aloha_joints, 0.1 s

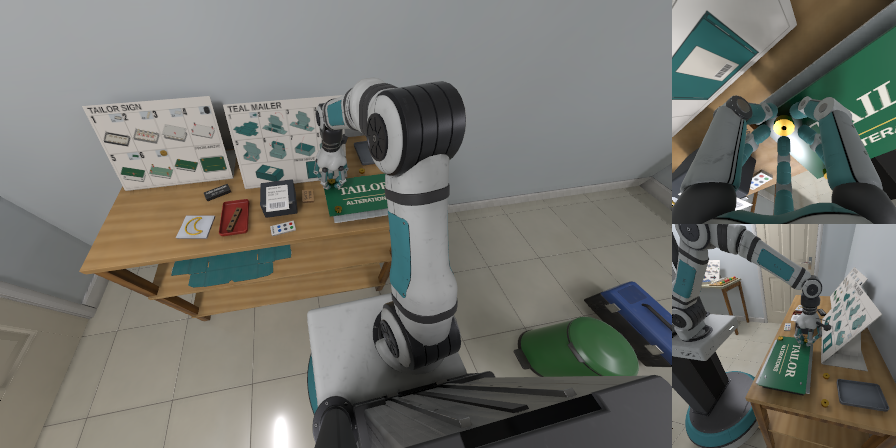R joints -7 27 95 0 59 -171, 615 66 868, 0 0 -100, -100 5 0, 37, tips 0 -26 147, 25 -8 146, 15 22 146, -16 21 147, -25 -8 146. Torso joints 533. Base. Head -11 55. Camera 13 173 1468, 56 -11 -82, -20 -98 0
[-0.114, 0.463, 1.655, 0.007, 1.025, -2.980, 0.23, 0.000, -0.026, 0.147, 0.025, -0.008, 0.146, 0.015, 0.022, 0.146, -0.016, 0.021, 0.147, -0.025, -0.008, 0.146, 0.533, 0.000, 0.000, 0.000, -0.200, 0.964]

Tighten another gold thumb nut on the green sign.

[-0.114, 0.458, 1.659, 0.003, 1.018, -2.965, 0.18, 0.000, -0.021, 0.147, 0.021, -0.006, 0.146, 0.013, 0.018, 0.146, -0.013, 0.017, 0.147, -0.021, -0.007, 0.146, 0.533, 0.000, 0.000, 0.000, -0.200, 0.964]
